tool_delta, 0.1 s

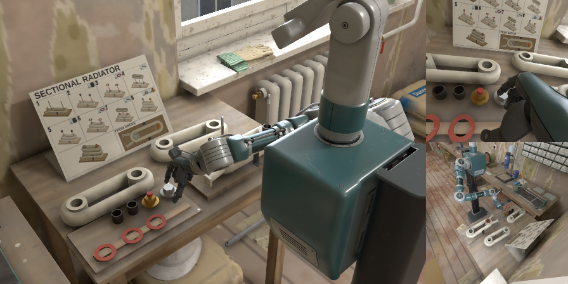R -130 861 959, -42 90 -15, -34 0 94, 46, tips 15 5 124, 15 89 125, 6 43 74, -10 40 66, -21 39 60. Base. Camera 941, -1 59 81, 100 1 0

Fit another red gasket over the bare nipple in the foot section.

R521478538502501496501t500500500m500500500r500500499l500500499 B500500500
